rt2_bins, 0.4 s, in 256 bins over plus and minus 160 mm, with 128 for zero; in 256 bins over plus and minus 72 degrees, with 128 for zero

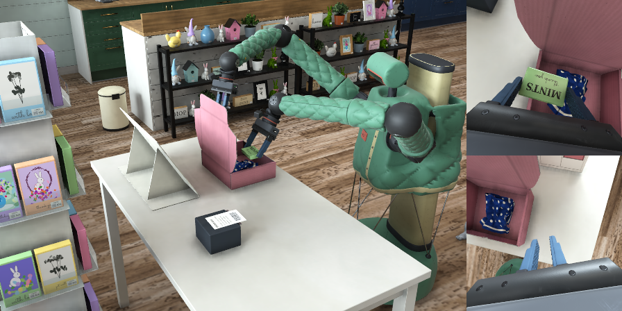R 829 -124 200, 27 21 -94, 63 -78 0, 22. L 780 204 133, 56 14 -81, 24 -97 -1, 85. Base. Camera 1308 1930 954, -23 -88 -42, -97 26 -2

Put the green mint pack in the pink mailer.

0 128 127 128 128 128 128 203 155 63 92 128 128 128 71 128 128 128
